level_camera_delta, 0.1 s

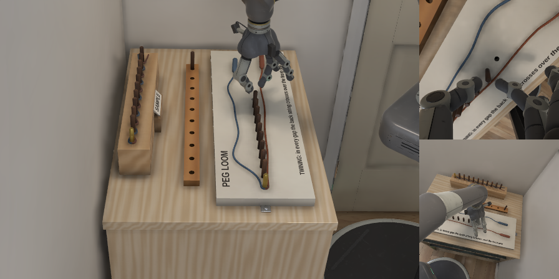R 154 955 1468, 3 100 3, 81 -4 59, 22, tips 0 -24 175, 30 101 173, 0 21 178, -30 102 173. Base. Camera 1862, 2 62 78, 100 -2 0

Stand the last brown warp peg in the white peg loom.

R486488516499500500506t500498501i500516490m500504500r500516490 B500500500
